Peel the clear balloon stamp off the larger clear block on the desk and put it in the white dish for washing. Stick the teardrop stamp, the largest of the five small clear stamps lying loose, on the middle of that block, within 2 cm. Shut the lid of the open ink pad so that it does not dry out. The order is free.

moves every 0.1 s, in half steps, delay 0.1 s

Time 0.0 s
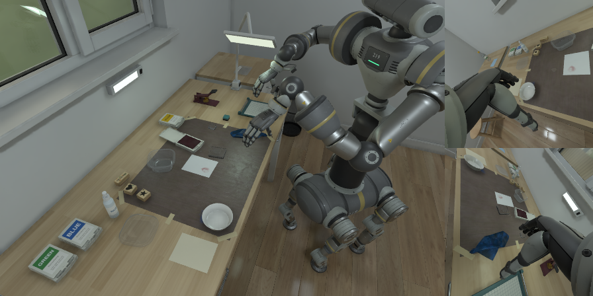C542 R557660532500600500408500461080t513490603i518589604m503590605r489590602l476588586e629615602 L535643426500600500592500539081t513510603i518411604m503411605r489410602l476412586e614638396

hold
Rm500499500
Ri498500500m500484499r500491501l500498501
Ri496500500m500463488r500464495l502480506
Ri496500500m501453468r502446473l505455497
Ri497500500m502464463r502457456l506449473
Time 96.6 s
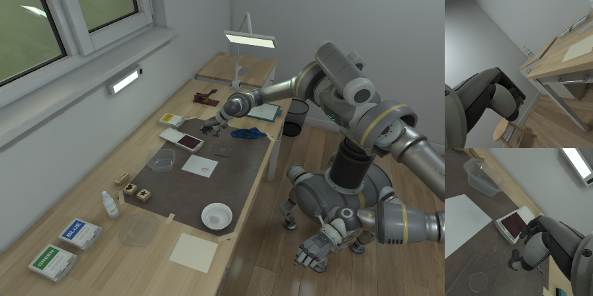C542 R485697498496600502406495533015t514520590i514559591m505536562r492534555l482533550e549678554 L560693339457585470572553546000t518463567i515460604m505464562r492467556l481468550e667640340

R408500541503510505500
R408498541503512505500
R410498540501512506500
R410498540502510508500e475482477
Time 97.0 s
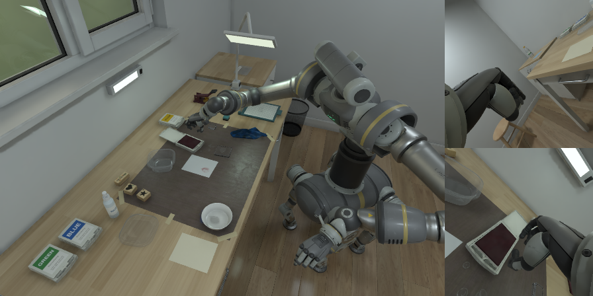C542 R465696508493600504409492541015t514520590i514559591m505536562r492534555l482533550e544676550 L560693339457585469572553546000t518463567i515460604m505464562r492467556l481468550e667640340

R410500540502510508500e473480474
R414504538501510506500
R422512536503508505500
R431518531503508505500
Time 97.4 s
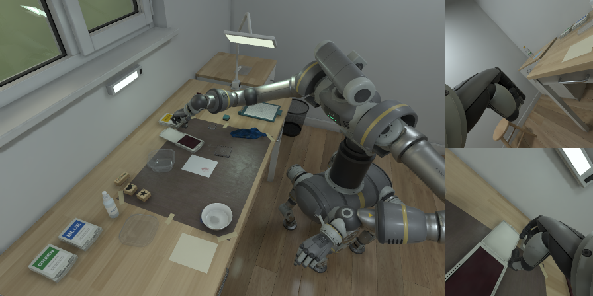C542 R446697517489599506413487547015t514520590i514559591m505536562r492534555l482533550e538672543 L560693339457585470572553546000t518463567i515460604m505464562r492467556l481468550e667640340

R439522530502506504500
R444526527502504504500
R448528525502504504500
R453526522502504504500
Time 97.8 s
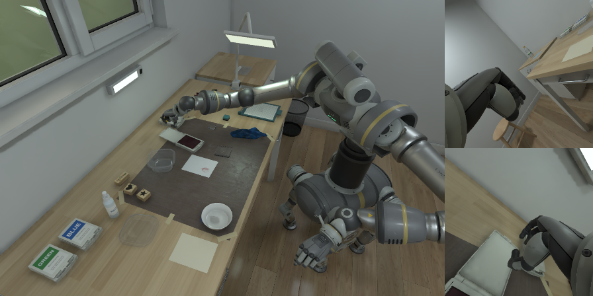C542 R433702524487599508415485551015t514520590i514559591m505536562r492534555l482533550e533669534 L560693339457585470572553546000t518463567i515460604m505464562r492467556l481468550e667640340

R459522521502504504500
R473516514
R489506506501502502500
hold
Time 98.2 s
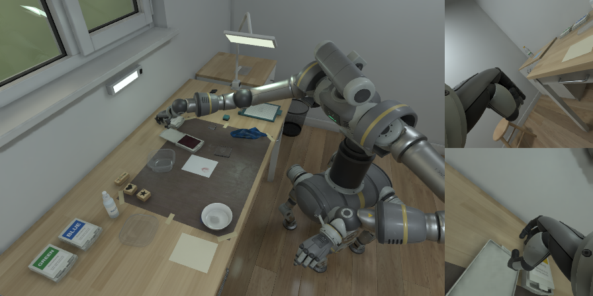C542 R426706528486599509417483552015t514520590i514559591m505536562r492534555l482533550e530666528 L560693339457585470572553546000t518463567i515460604m505464562r492467556l481468550e667640340

R500500500
hold
hold
R504512498
R510530497
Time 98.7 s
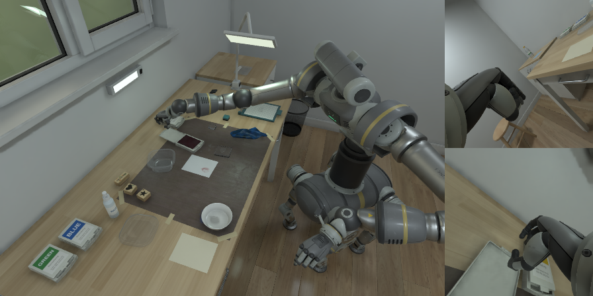C542 R426707528485598510417482553015t514520590i514559591m505536562r492534555l482533550e530666528 L560693339457585470572553546000t518463567i515460604m505464562r492467556l481468550e667640340

R510538497
R504532498
R502520499
hold
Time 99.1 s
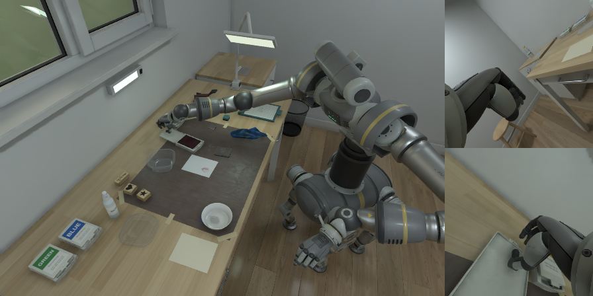C542 R427714527485598510417482553015t514520590i514559591m505536562r492534555l482533550e531669527 L560693339457585470572553546000t518463567i515460604m505464562r492467556l481468550e667640340

hold
hold
Rt500503500i500497500
Rt500505500i500495500
hold
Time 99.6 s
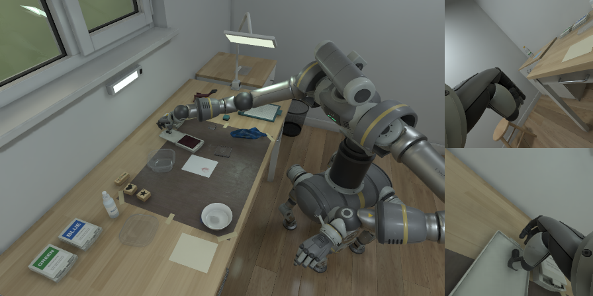C542 R427714527485598510417482553013t514521590i514558591m505536562r492534555l482533550e531669527 L560693339457585470572553546000t518463567i515460604m505464562r492467556l481468550e667640340

Ri500495500
Ri500495500
Rt500501500
Rt500502500i500495500
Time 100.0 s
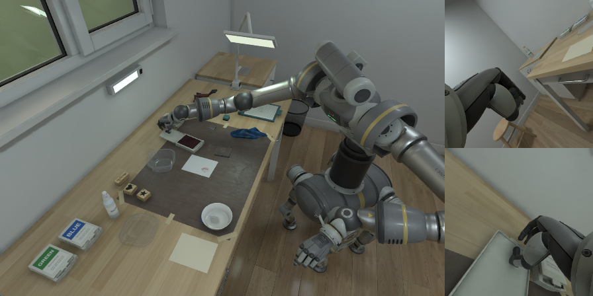C542 R427714527485598510417482553007t514525590i515552592m505536562r492534555l482533550e531669527 L560693339457585470572553546000t518463567i515460604m505464562r492467556l481468550e667640340

Rt501503500i501495500
Rt501503500i501495500
Rt500503500i500495500
Rt500503501i500495500
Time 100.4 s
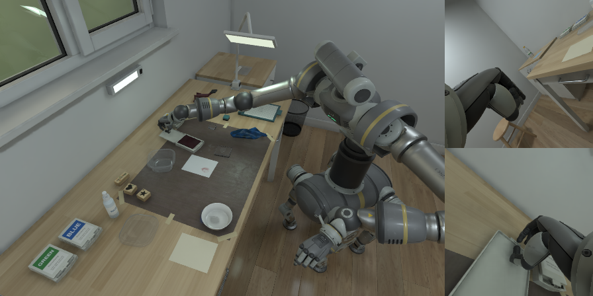C542 R427714527485598510417482553001t515528590i516546592m505536562r492534555l482533550e531669527 L560693339457585470572553546000t518463567i515460604m505464562r492467556l481468550e667640340

Rt500503500
Rt500504500
Rt500505500
Rt500500499i500499499
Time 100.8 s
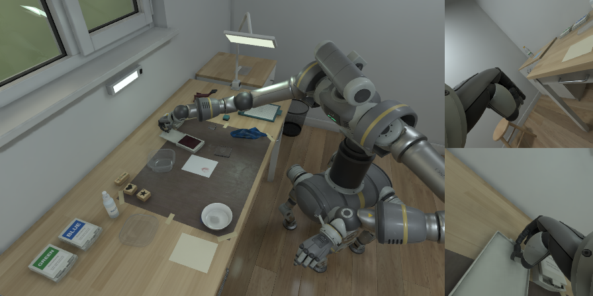C542 R427714527485598510417482553000t515531591i516543592m505536562r492534555l482533550e531669527 L560693339457585470572553546000t518463567i515460604m505464562r492467556l481468550e667640340

Rt500502498i501496497r500500499l500500499
Rt500503497i501495496m500500497r500500497l500500498
Ri501495497l501500498
Ri501496498l501500498
